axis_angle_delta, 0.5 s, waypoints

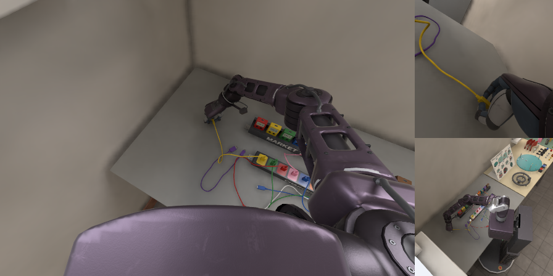R 504 -23 817, -1 3 -100, -30 95 3, 0, tips 15 29 90, 16 46 91, 6 36 55, -8 33 50, -17 33 45. Base. Head 0 63. Camera 115 -2 1431, 45 0 -89, 0 -100 0

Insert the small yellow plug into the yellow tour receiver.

position: -0.1 0.0 3.0; rotation: 0.80 0.59 0.08 0.1; thumb: 0.1 0.6 -0.3; index: 0.1 -0.5 -0.3; middle: 0.0 0.1 -0.3; ring: 0.0 0.1 -0.2; little: 0.0 0.1 -0.2
base: 0.0 0.0 0.0
head: 0.1 -0.1
